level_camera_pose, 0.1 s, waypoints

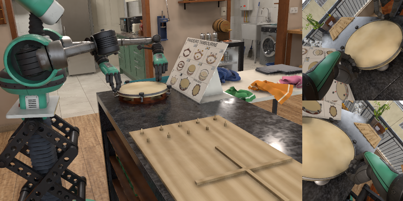R -206 378 1439, 2 100 -3, 67 -4 -74, 18, tips 15 31 124, 24 62 125, 6 66 126, -10 43 56, -22 41 51. L 17 377 1602, 0 100 -4, -11 4 99, 18, tips 15 -30 124, 24 -66 125, 7 -62 126, -10 -43 56, -22 -42 51. Base. Camera 444, -2 30 95, 100 6 0
R449594610502600497567496426018t500500500i500500500m500500500r500500500l500500500 L504594650500600496489504599018t500500500i500500500m500500500r500500500l500500500 B500500500

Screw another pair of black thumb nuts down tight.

R448594610503600498594497466027t500494500i500506500m500505500r500499500l501499502 L504594650501600497443503582027t500506500i500495500m500493500r500501501l501500500
